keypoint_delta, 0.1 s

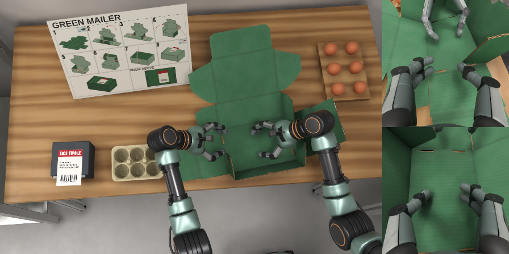R 226 1299 336, -61 79 -5, -20 -10 97, 56, tips 0 -37 145, 12 35 146, -12 36 146. L 98 1265 331, 77 63 14, 1 20 -98, 45, tips 0 32 145, 12 -30 147, -12 -30 147. Base. Camera 1322, 0 96 29, 100 0 0

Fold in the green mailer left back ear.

R500512498502502500500498508t500498501i500500500m500499500 L474504492511492517491495525t500500500i500500500m500500500 B500500500
